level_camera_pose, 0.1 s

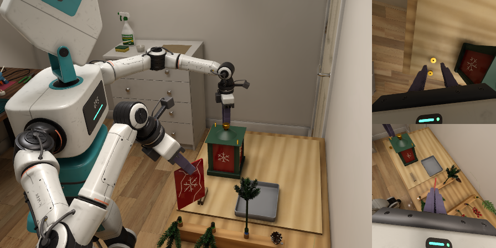R -33 588 772, 45 84 31, 58 -1 -82, 2. L 124 815 1367, -1 100 0, 7 0 -100, 44. Base. Camera 924, -3 50 86, 100 7 0
R492647443545584531558499418002 L531704592499600500507500400044 B500500500

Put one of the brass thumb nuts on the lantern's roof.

R492647443545584531558499418000 L531710592500600500509500400044
